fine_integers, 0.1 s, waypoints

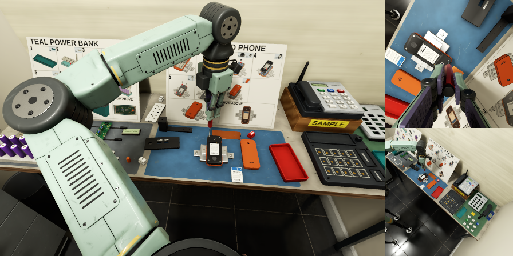R 678 -23 949, 0 0 -100, 82 57 0, 13. Base. Head 4 45. Camera 237 5 1320, 70 5 -71, 6 -100 0
67800,-2311,94914,-14557,-27808,23,1261,0,0,0,650,7891

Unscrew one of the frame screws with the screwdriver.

67934,-2406,94909,-23582,-20712,-6,5,75,13,-3,624,7885
